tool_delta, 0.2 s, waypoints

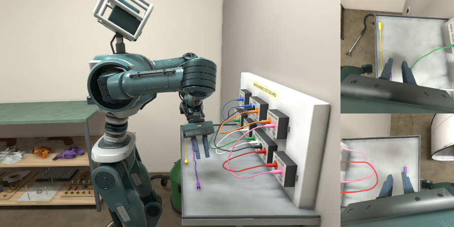R 104 391 752, 12 87 -48, -98 2 -21, 24. L 112 386 1139, 18 86 48, 95 -4 -30, 25. Base. Camera 507, -1 29 96, 100 4 0

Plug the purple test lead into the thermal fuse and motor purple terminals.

R479519556483503522500 L461493552517503478500 B501500500
